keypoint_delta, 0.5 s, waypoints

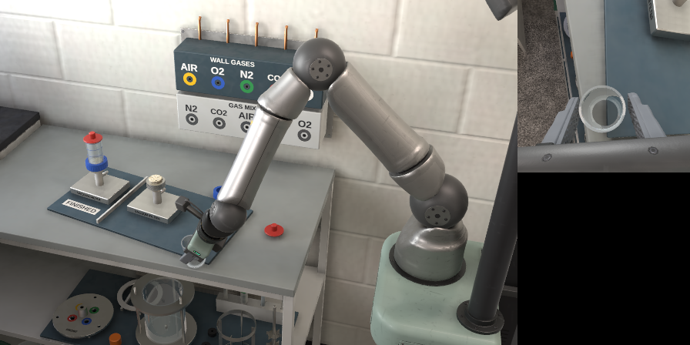R -153 987 1189, -42 79 45, 37 -30 88, 54. Base. Camera 1890, 0 54 84, 100 -1 0

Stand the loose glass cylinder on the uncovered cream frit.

R500500500508493518492506481 B500499500
